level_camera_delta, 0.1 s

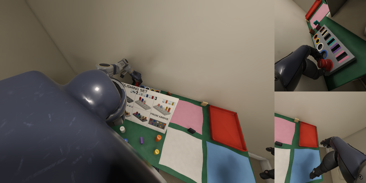R 484 428 0, 0 100 0, 79 0 62, 96, tips 15 -12 123, 21 106 124, 4 106 125, -13 107 122, -28 104 102. L -2 667 626, 7 99 13, -93 1 38, 25, tips 15 -27 124, 23 -68 126, 7 -65 125, -10 -43 56, -22 -42 51. Base. Head 52 52. Camera 738, 0 79 61, 100 0 0

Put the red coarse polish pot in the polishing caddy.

R500500500500500500500 L500503499500500500485t502478493i498515496m500509497r500500500l501501501 B500500500
